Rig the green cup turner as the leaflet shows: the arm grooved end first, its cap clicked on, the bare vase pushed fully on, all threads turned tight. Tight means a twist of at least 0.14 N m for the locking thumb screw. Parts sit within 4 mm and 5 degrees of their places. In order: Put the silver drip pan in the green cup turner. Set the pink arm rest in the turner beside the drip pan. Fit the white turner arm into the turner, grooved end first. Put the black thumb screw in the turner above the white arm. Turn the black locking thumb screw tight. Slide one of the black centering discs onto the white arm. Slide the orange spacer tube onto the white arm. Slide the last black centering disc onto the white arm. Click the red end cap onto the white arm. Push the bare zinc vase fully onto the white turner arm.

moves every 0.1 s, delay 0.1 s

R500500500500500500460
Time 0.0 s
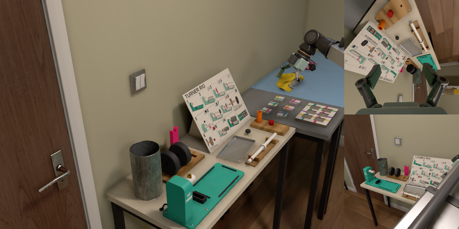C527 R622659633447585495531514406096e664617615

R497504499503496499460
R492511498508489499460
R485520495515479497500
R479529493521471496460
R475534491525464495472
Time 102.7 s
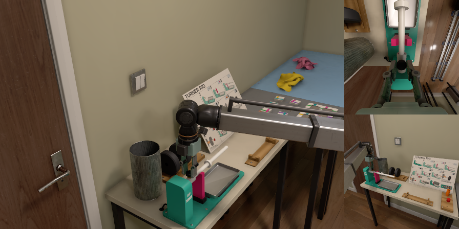C527 R506687508500600500581500442024e531633504

R500500500500512500500
R500500500500512500500
hold
R500500500500504500500
hold
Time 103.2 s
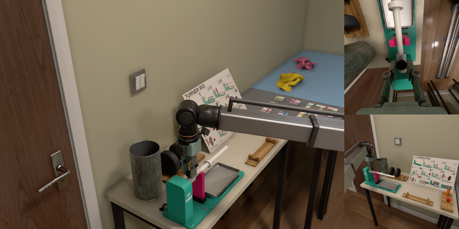C527 R506687508500600500575500434024e531633504

hold
hold
R500500500500501500518
hold
hold
hold
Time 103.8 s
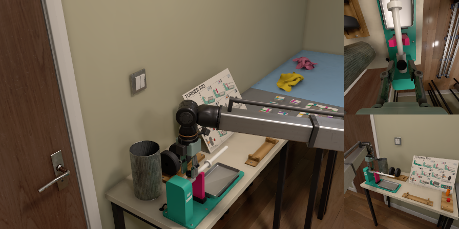C527 R506687508500600500574500433042e531633504

hold
hold
R500489501500499500504
R499479504501496501500
R496474515503486503500
R493478528506475506500
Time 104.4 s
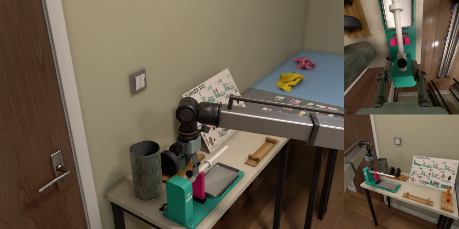C527 R506682509499600501577501436046e531629504

R490489539508465508500
R489498544510460508500
R489505545511457507500
R489509545513457506500
R489512545514456505500
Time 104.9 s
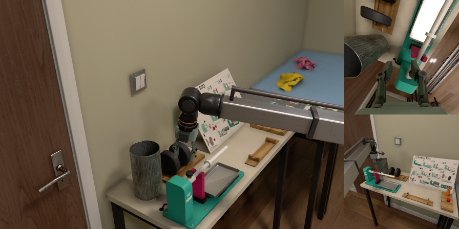C527 R502681525486599510598515484046e534628514

R489513545515457504500
R489515544516457503500
R489516542517458501500
R489519542519458500500
R489522540519459499500
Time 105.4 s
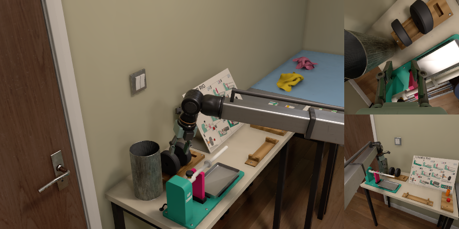C527 R497687543474595519588516544046e536636525

R488527538518463498500
R487531535516468498500
R486534528512478498500
R487535520508486499500
R489529513
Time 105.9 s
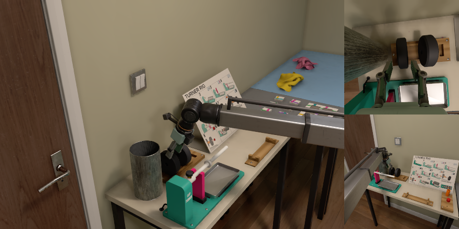C527 R492699556467591526563501577046e535649534

R492523509
R495514505500499500500
R497507502
hold
hold
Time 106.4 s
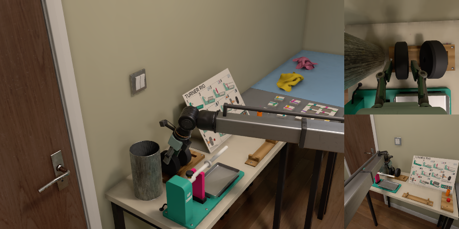C527 R490705558466591526561500579046e533654536

hold
hold
R500500501500500499476
R500500501500501499500
hold
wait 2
